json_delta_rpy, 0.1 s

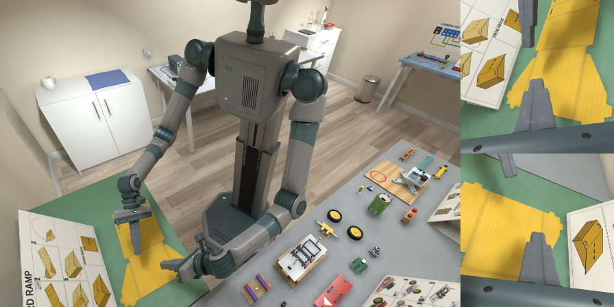R 701 -80 893, 51 54 -67, 86 -39 34, 0. L 682 46 904, 29 -77 -56, -90 -2 -44, 0. Base. Camera 850 404 1774, -63 -38 -68, -55 83 4

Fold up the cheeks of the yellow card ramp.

{}
